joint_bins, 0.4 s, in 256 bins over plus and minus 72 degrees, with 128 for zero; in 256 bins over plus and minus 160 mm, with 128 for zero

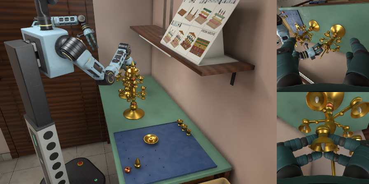R joints 35 -1 -22 84 18 -87 -99, 602 -42 251, 41 29 -86, -57 82 0, 14, tips 19 -15 109, 19 16 109, -19 9 106, -19 -9 106. L joints 116 67 -111 103 132 -72 -95, 460 201 420, -2 -59 -81, 56 66 -50, 112, tips 19 66 131, 19 -66 131, -19 -66 131, -19 66 131. Torso joints 851. Base. Camera -369 -1130 782, 63 63 -45, 71 -71 -1

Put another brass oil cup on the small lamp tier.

123 123 122 134 113 125 149 1 128 128 128 128 128 128 128 128 128 128 128 128 128 128 128 128 128 128 128 255 128 128 128 128 128 128 128 128 128 128 128 128 128 128 128 128
